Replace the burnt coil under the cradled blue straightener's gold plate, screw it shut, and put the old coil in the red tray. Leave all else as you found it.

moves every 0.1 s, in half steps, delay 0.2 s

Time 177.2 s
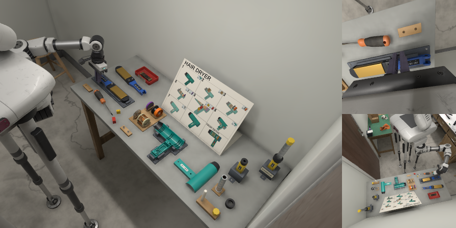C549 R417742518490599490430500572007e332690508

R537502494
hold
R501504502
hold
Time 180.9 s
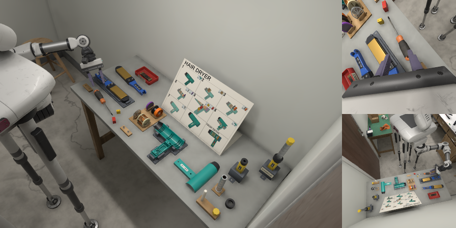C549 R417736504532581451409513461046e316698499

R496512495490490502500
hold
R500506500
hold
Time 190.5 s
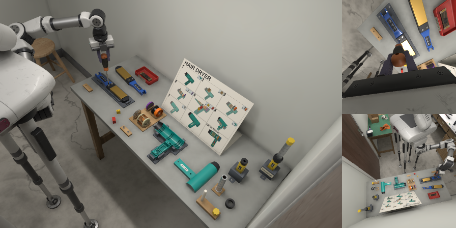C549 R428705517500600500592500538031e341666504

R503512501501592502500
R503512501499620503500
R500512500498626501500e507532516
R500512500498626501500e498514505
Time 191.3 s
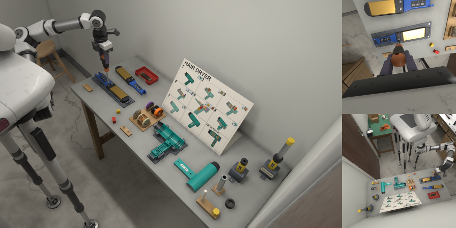C549 R428706517501600501565500424031e342673508

R500512500499628503500e496506502
R497512499499628503500e496502500
R497512499499626503500e497502499
R498512501499626503500e499508503
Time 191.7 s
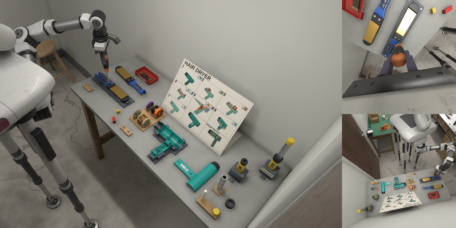C549 R428706516500600500485501401031e342673508

R498512501499626503500e499508503
R498512501499628503500e500510504
R496512502501626502500e496502500
R498512501501626502500e499508503
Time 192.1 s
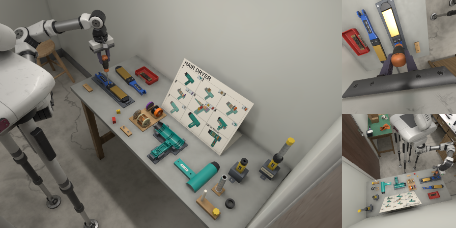C549 R428706516501600500416501446031e342673508

R498512501501626502500e497500499
R499512503502628504500e500502500
R499512503499628503500e498504501
R499512503501626502500e503518507
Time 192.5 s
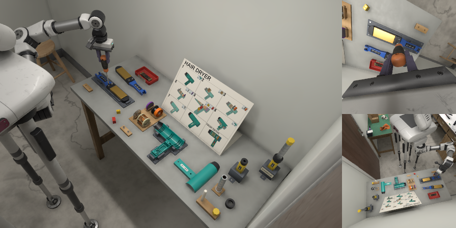C549 R428706516501600500404501529031e342674508

R499512503501618502500e499508503
R499512503501580502500e498502501
hold
hold
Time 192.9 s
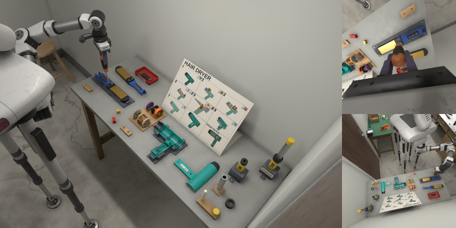C549 R428706517501600500456500590031e342675509

hold
R500510500
R501506497
R501500497
R500492500499494503500
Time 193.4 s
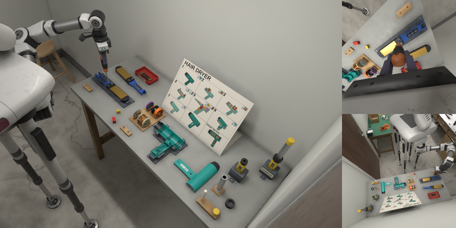C549 R428706517501600500462500592031e342674509

R500490500498454501500
R499492498500408500500
R499498498502382499500e486444469
R502500499500376500500e491458475
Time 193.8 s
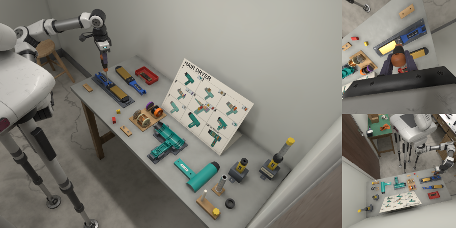C549 R428705516500600500445500583031e342672508

R502498499499376498500e496478486
R502500499499376498500e500500500
R502498499500376500500e498500501
R502500499500376500500e502498499
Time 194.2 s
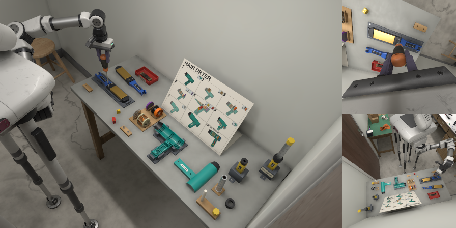C549 R428705516500600500401500514031e341664503

R502500499500376500500e501502502
R500500500499374498500e500508504
R501498502499374498500e500500500
R501500502500376500500e500500500
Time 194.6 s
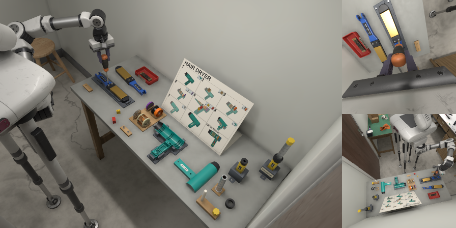C549 R428705516500600500425500434031e341664504

R501500502500376500500e503500501
R501500502500376500500e500498500
R501500502500374500500e500500500
R500498500500374500500e500500500
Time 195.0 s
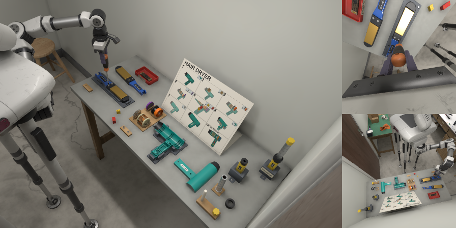C549 R428705516500600500500500400031e341665504

R500500500500376500500e500502500
R498498501500376500500e497500499
R499500503500376500500e499496498
R499498503500374500500e500500500
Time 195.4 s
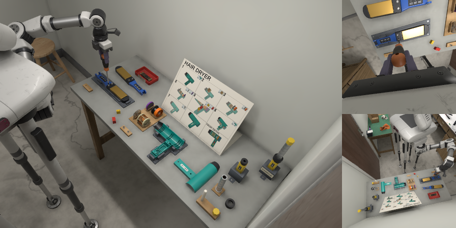C549 R428705517500600500576500435031e341664504

R500500500500374500500e497500499
R500502500500382500500e497500499
R500510500500424500500
R500518500500476500500
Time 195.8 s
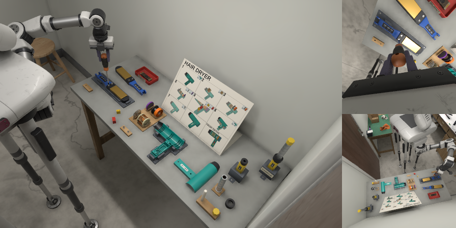C549 R428704517500600500599500515031e341664504

R500516500500542500500
R500510500500592500500
R500510500500622500500e506546524
R500510500498628501500
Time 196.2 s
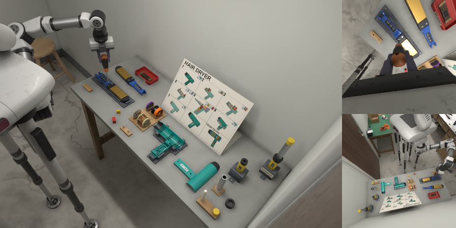C549 R428706517500600500598500519031e341665504

R502510499500630500500e506528513
R502510499499630503500e502522510
R501510497498628501500e499506503
R499510498498628501500e499508503
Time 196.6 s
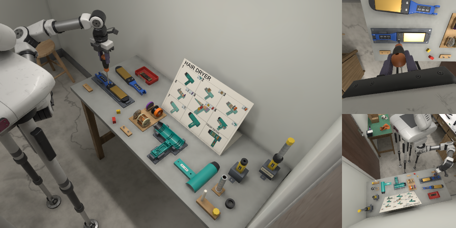C549 R428706517500600501578500438031e342672508

R499510498498628501500e496504500
R499510498498630501500e496504500
R499510498498630501500e499508503
R497510499498630501500e496504500
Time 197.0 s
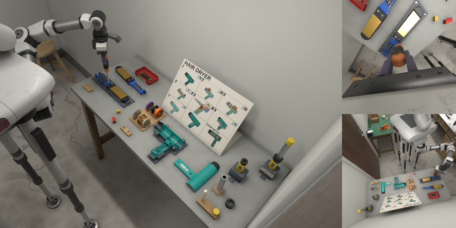C549 R428706516500600501504501400031e343673508

R497510499499630503500e499508503
R497510499499630503500e498504501
R498510501499628503500e501504502
R498510501499628503500e499506503
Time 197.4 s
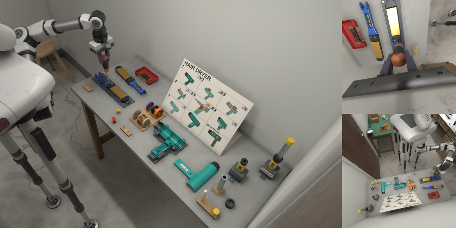C549 R428706516501600501425501433031e342673508

R498510501499628503500e498502501
R498510501499630503500e499508503
R498510501499630503500e497502499
R499510503499630503500e502514505
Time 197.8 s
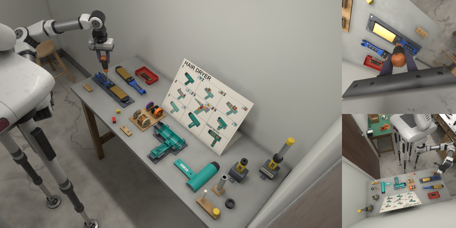C549 R428706516500600501401500513031e342673508

R499510503499630503500e499506503
R499510503499622503500e503516507
R498510501499580503500e501514506
R500510500500536500500e502514505
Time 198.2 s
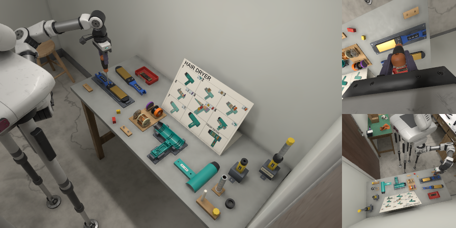C549 R428706516500600500447500585031e342674509

hold
hold
hold
R500500500498500501500
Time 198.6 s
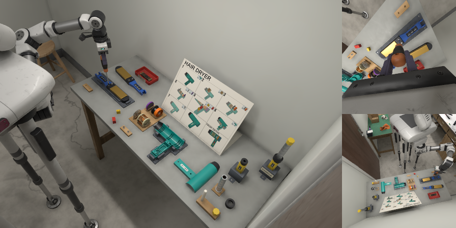C549 R428706516501600501469499595031e342675509

R500490500498492501500
R500488500498454501500
R499492498500410500500
R500498500500382500500e487444471
R500500500500376500500
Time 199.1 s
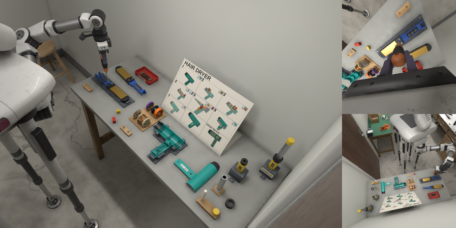C549 R428705516500600500459500591031e343674509

R500500500500376500500e494468483
R499500498500376500500e499496498
R502500499499376498500e500500500
R502500499499374498500e500500500
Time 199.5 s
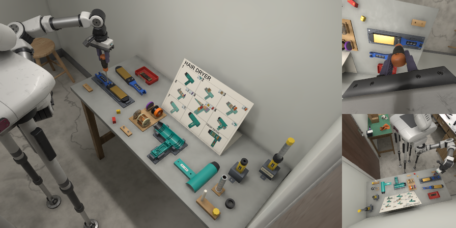C549 R428705516500600500405500531031e341664504

R502498499500374500500e500500500
R502498499500376500500e502498499
R503500501500376500500e502500499
R501500502500376500500e500500500
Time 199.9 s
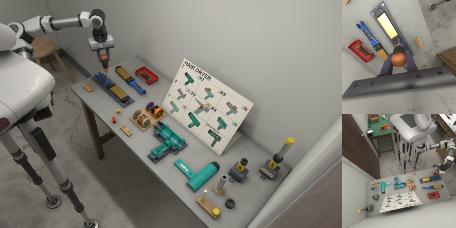C549 R428705516500600500414500448031e341664504

R501500502500376500500e501502502
R500500500500374500500e502506504
R500500500500374500500e499498498
R501500502500376500500e499498498
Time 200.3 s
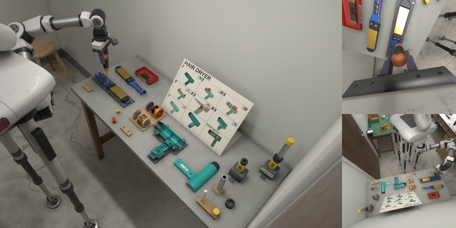C549 R428705516500600500482500402031e341664504

R501498502500376500500e501502502
R501500502500376500500e497498499
R499500503502374499500e497500499
R498500501502374499500e498504501
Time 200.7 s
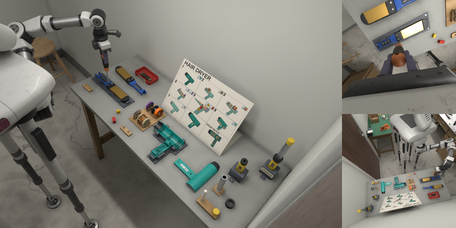C549 R428705516500600500563500422031e341664504

R498500501500376500500e497500499
R500500500500384500500e501502502
R500508500500422500500e499512507
R500518500500474500500
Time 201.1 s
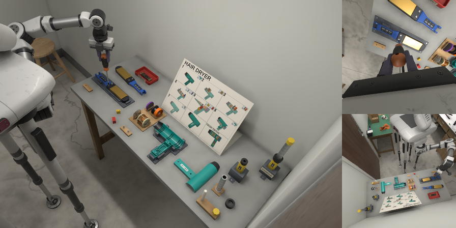C549 R428705517500600500600500496031e341664504

R500518500500542500500
R500510500500592500500e502530514
R502510499498620501500
R500510500498626501500e508538518
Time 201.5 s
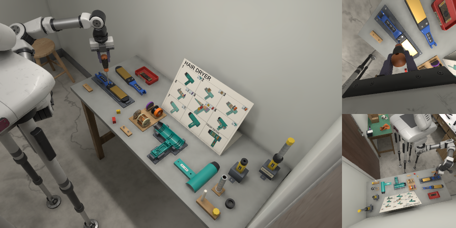C549 R428706517500600501598500520031e341667505

R501508497498626501500e503524512
R499508498498626501500e499506503
R499508498498628501500e499508503
R499508498498628501500e497502499
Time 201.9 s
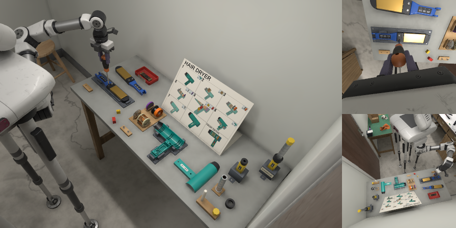C549 R428706517500600501581500442031e342673508

R499508498499628503500e502510504
R499508498499626503500e501504502
R499508498499626503500e500510504
R497508499499626503500e497500499
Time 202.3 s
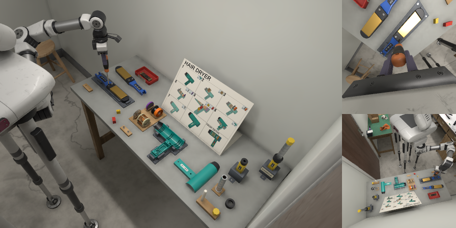C549 R428706516500600501509501400031e342673508

R497508499499628503500e497502499
R498508501499628503500e498504501
R498508501499628503500e497500499
R498508501499626503500e499506503
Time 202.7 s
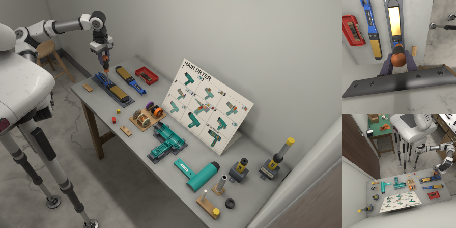C549 R428706516500600501431501428031e342673508

R498508501499626503500e495498498
R498508501499628503500e498504501
R498508501499628503500e497500499
R499508503499628503500e496502500
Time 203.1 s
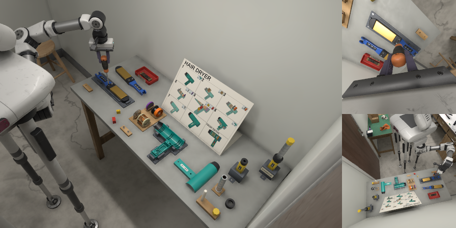C549 R428706516500600501400500505031e342674508

R499508503498626501500e499506503
R499508503498618501500e502524510
R498508501500580500500
R500508500
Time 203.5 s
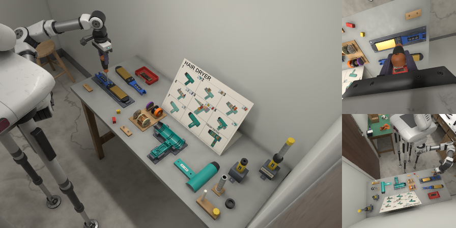C549 R428706516500600500439500579031e342673508

R500508500500508500500
hold
hold
R500498500
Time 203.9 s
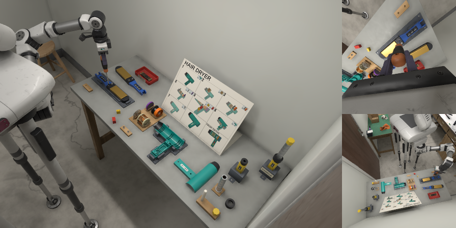C549 R428706516500600501470500595031e343676510

R500488500500494500500
R500486500500454500500
R499492498500408500500
R499498498500380500500e488446473
R499500498499376498500
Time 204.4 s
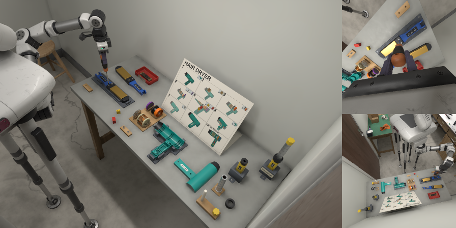C549 R428705516500600501460500592031e343674509

R501500497499376498500e493464479
R502500499499376498500e499484492
R502500499498376501500e502496499
R500500500500376500500e503500501
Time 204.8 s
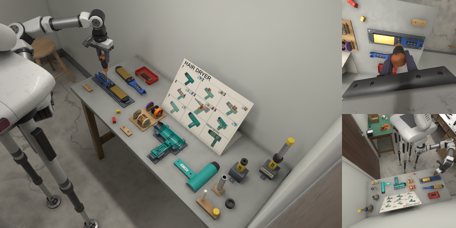C549 R428705516500600501405500532031e341665504

R502500499500376500500e499498498
R503500501499376498500e498502501
R503498501499374498500e502508505
R501500502500374500500e500500500
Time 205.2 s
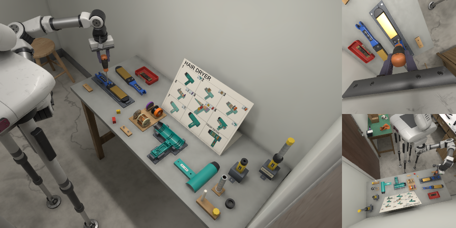C549 R428705516500600500413500450031e341664504

R500500500500376500500e502498499
R500500500500376500500e501502502
R501500502500376500500e500498500
R501500502500374500500e500500500
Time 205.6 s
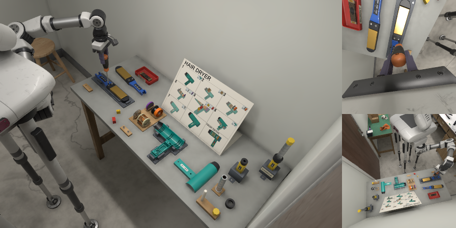C549 R428705516500600500481500402031e341664504

R501500502500374500500e500502500
R501500502500376500500e497500499
R499500503500376500500e498500501
R498498501502374499500e497500499
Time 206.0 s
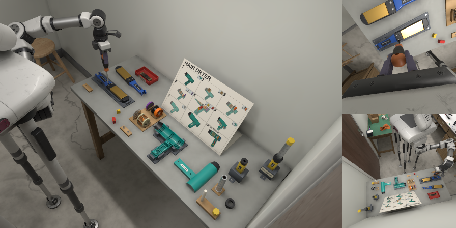C549 R428705516500600500562500422031e341665504

R498500501502374499500e497502499
R498502501500384500500e498496496
R500510500500424500500
R500518500500474500500e498510505
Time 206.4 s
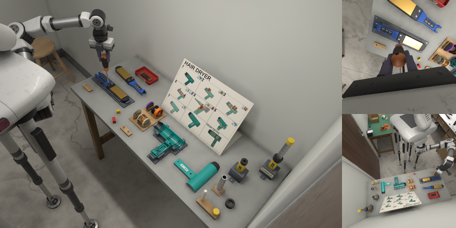C549 R428705517500600500600500496031e341665504

R500516500500540500500
R500510500498592501500
R502510499498620501500
R502510499498626501500e506540519
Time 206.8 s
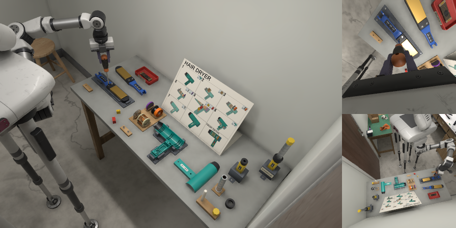C549 R428706517500600501598500520031e341666505

R501510497498628501500e503528512
R499510498498628501500e499508503
R499510498498628501500e499508503
R499510498498628501500e497500499
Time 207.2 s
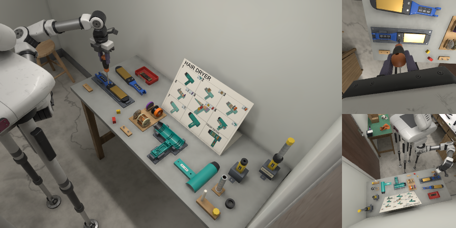C549 R428706517500600501581500441031e342673508

R499510498499628503500e498504501
R499510498499628503500e499506503
R499510498499626503500e500510504
R497510499499626503500e500512504
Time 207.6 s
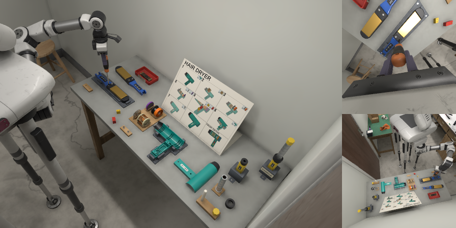C549 R428706516501600501508501400031e342673508

R497510499499628503500e497502499
R498510501499628503500e499508503
R498510501499628503500e497500499
R498510501499628503500e501504502
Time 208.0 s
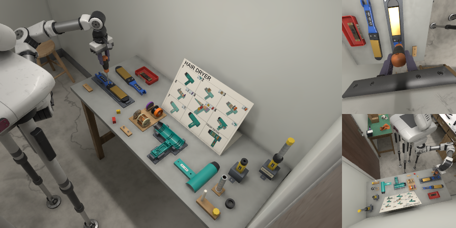C549 R428706516501600501430501429031e342674508

R498510501499628503500e497500499
R498510501499626503500e498502501
R499510503499626503500e499506503
R499510503499626503500e497500499
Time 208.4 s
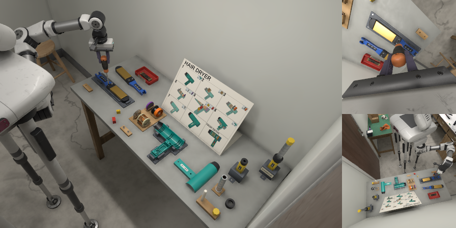C549 R428706516501600501400501507031e342674508

R499510503499628503500e500512504
R498510501501620502500e503530512
R498510501500580500500e508532514
R501510502498536501500
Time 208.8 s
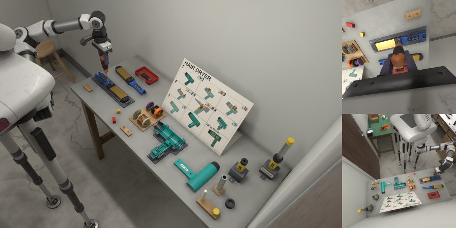C549 R428707516501600500439500579031e342674508

R501510502
hold
hold
R500500500
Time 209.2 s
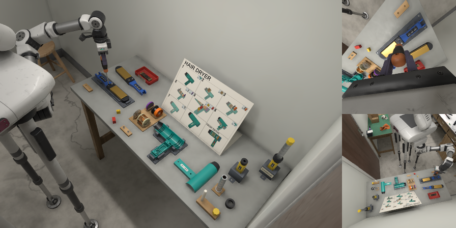C549 R428707516500600500471500596031e343677510

R500490500500494500500
R499488498500454500500
R499490498500408500500
R499498498500382500500e488444473
R502500499500376500500
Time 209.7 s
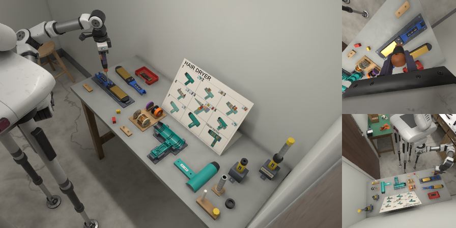C549 R428705516500600500461500592031e343675509

R501500497499376498500e494456476
R502500499499376498500e496478486
R500500500499376498500e500500500
R502500499500374500500e502498499
